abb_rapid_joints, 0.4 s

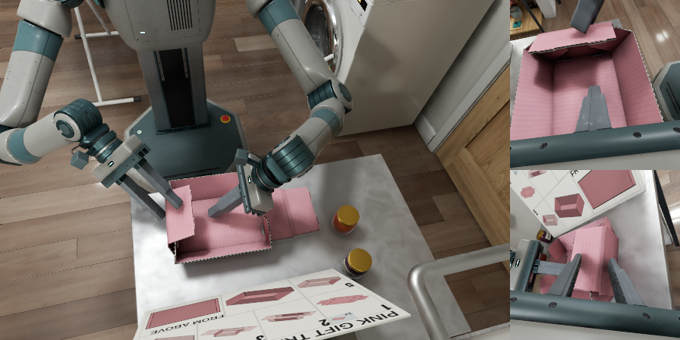R joints 44 32 -38 125 -135 76 81, 645 -69 78, 62 54 -57, -5 -69 -72, 51. L joints 58 25 -45 90 -94 87 -42, 650 34 20, -3 -65 -76, -100 6 -1, 0. Torso joints 546. Base. Camera 1028 -6 804, -51 18 -84, 24 97 6
T_ROB_R: MoveAbsJ [44.0,32.1,-37.7,125.3,-135.3,75.9,81.4], vmax, fine, tool0;
T_ROB_R: g_MoveTo 50.9;
T_ROB_L: MoveAbsJ [57.6,25.3,-44.8,90.2,-94.1,86.6,-42.5], vmax, fine, tool0;
T_ROB_L: g_MoveTo 0.0;
Set_torso [545.6];
Set_base [0.0,0.0,0.0];

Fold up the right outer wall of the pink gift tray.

T_ROB_R: MoveAbsJ [44.0,32.8,-37.4,125.3,-134.6,75.8,80.9], vmax, fine, tool0;
T_ROB_R: g_MoveTo 50.3;
T_ROB_L: MoveAbsJ [57.3,25.1,-45.3,89.9,-94.7,86.5,-42.6], vmax, fine, tool0;
Set_base [0.0,0.1,0.0];
